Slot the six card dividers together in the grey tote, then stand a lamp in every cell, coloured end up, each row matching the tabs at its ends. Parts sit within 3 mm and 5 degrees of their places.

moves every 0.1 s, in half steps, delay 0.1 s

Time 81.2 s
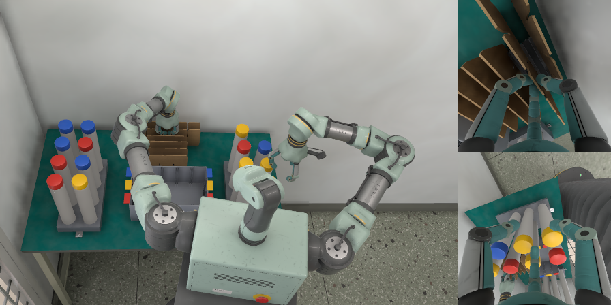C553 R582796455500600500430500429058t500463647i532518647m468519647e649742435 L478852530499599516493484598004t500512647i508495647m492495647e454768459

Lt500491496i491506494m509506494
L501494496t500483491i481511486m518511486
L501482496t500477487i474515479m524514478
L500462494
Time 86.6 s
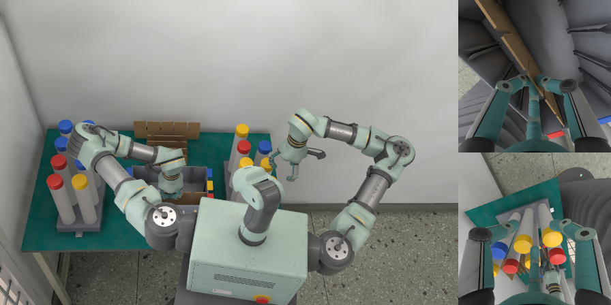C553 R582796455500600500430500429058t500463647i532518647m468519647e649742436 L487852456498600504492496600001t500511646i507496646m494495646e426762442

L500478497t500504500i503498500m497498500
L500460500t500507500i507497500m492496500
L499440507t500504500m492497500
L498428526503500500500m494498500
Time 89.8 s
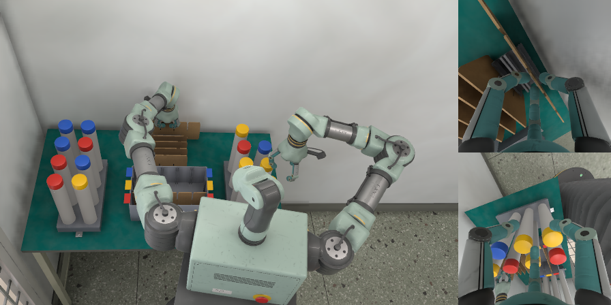C553 R582796455500600500430500429058t500463647i532518647m468519647e649742435 L477851540498597524493476597019t500518646i515492646m484491647e459770461

Lt500496500i496502500m505503500
Lt500494500i494503500m505503500
L501498496t500494500m505503500
Lt500495500i495503500m505503500
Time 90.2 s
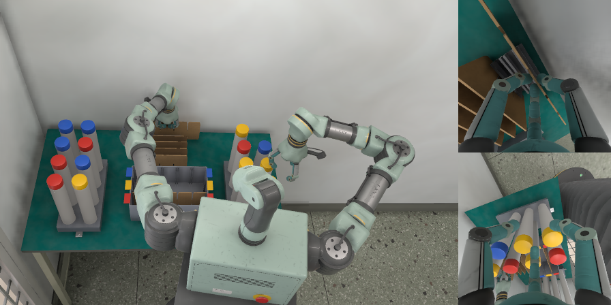C553 R582796455500600500430500429058t500463647i532518647m468519647e649742435 L477852540498597524493476597008t500512647i510494647m490494647e460771461

Lt500500499i494504499m506504499
Lt500491495i489507493m511507493
Lt500482490i481512485m519512485
Lt500476486i475515478m525516478
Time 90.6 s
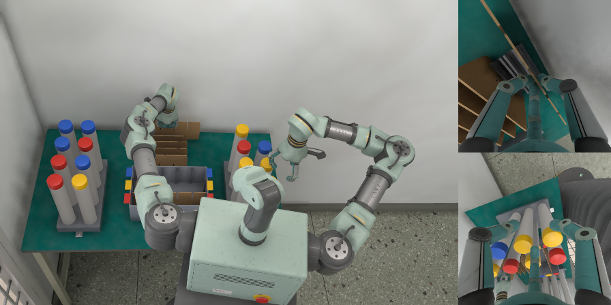C553 R582796455500600500430500429058t500463647i532518647m468519647e649742435 L477853540498597524493476597002t500512647i506495647m494495647e460771461

L501494496
L500478497m524516479
L501458499
L500424500
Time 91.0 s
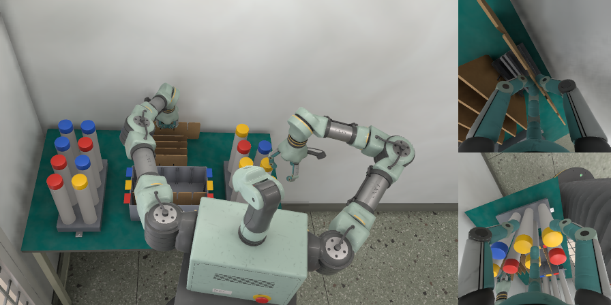C553 R582796455500600500430500429058t500463647i532518647m468519647e649742435 L477852540498597523493477597000t500509647i505495646m495495646e460771461

L500394500
L499366499
L501352493
L503366470497500500500
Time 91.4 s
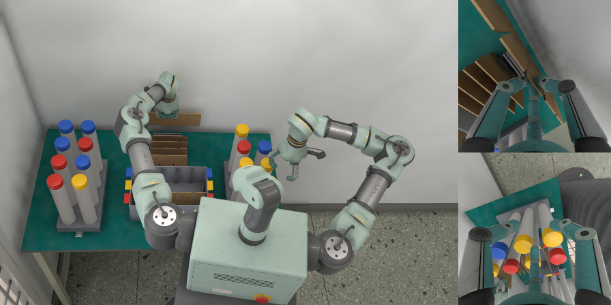C553 R582796455500600500430500429058t500463647i532518647m468519647e649742435 L477835540498597524493476597000t500508646i505495646m495495646e456761461

L506396443494500500500
L512440403490500499500
L517474370487500499500e430458458
L519496347484500499500e427468453
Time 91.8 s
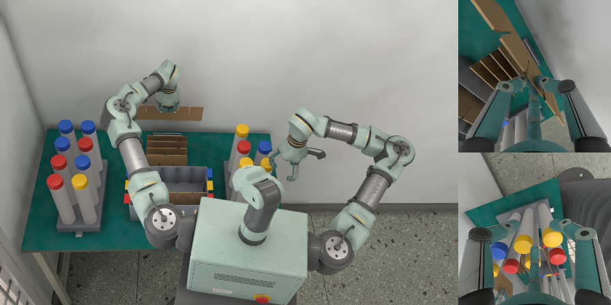C553 R582796455500600500430500429058t500463647i532518647m468519647e649742435 L479819530498598521493479597000t500508646i505495646m495495646e448748457

L518504336483500498500e431480454
L521508333483500498500e438488455
L521508333483500498500e448492459
L521508336482500500500
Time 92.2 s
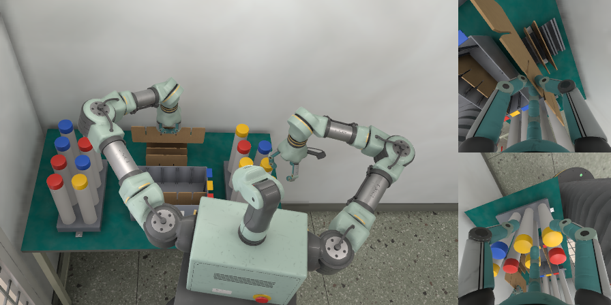C553 R582796455500600500430500429058t500463647i532518647m468519647e649742435 L481819503499599513493487599000t500508646i505495646m495495646e435743448

L520508340482500500500
L518504363483500498500
L514504392486500498500
L510502429
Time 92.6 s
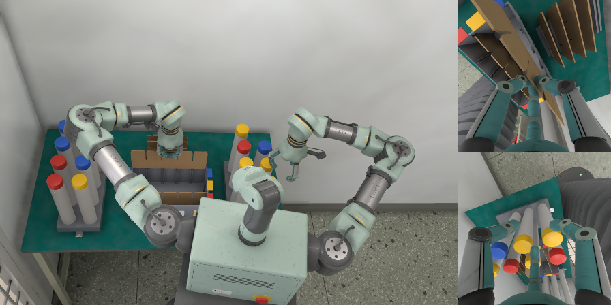C553 R582796455500600500430500429058t500463647i532518647m468519647e649742435 L484821478499600503493497600000t500508646i505495646m495495646e427743442

L508502456
L504500477
hold
hold
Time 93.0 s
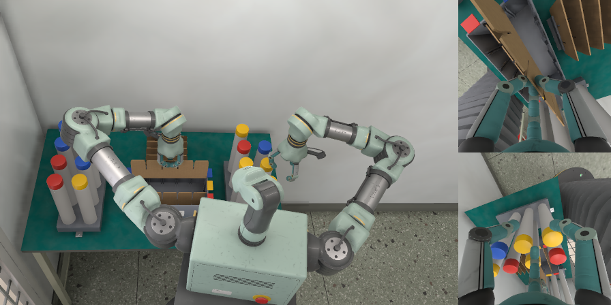C553 R582796455500600500430500429058t500463647i532518647m468519647e649742435 L485822470500600501493499600000t500508646i505495646m495495646e425743440

hold
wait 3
L501506499
L501518499504502501500
L500532497
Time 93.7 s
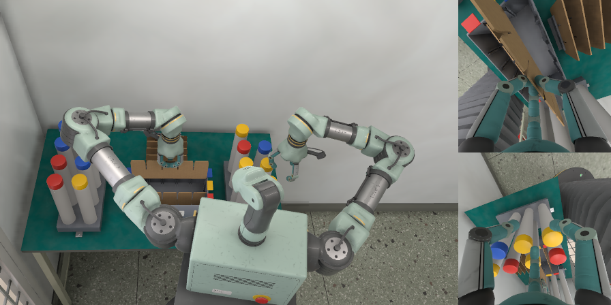C553 R582796455500600500430500429058t500463647i532518647m468519647e649742435 L485822470500600500493500600000t500508646i505495646m495495646e425744440

L501544496
L501558499
L501570499
L501582499
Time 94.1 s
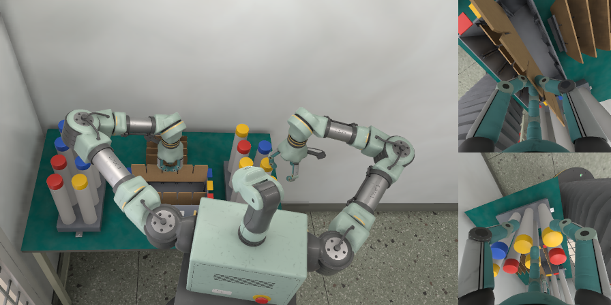C553 R582796455500600500430500429058t500463647i532518647m468519647e649742435 L485829470500600502494498600000t500508646i505495646m495495646e425747441

L500588497
L500588497e518546519
L501578496e516542515
L503560497
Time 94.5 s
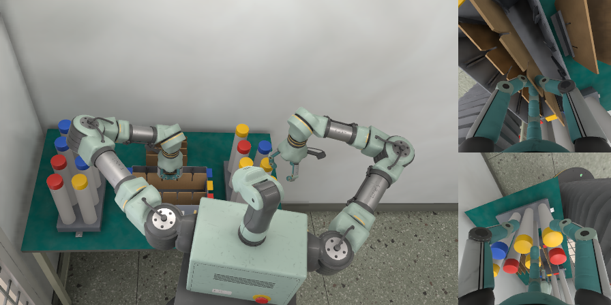C553 R582796455500600500430500429058t500463647i532518647m468519647e649742435 L485844470499600502494498600000t500508646i505495646m495495646e427756443

L501542496
L500522497
L500508497t500484491i482512486m519512486
Lt500495497i493504496m507504496
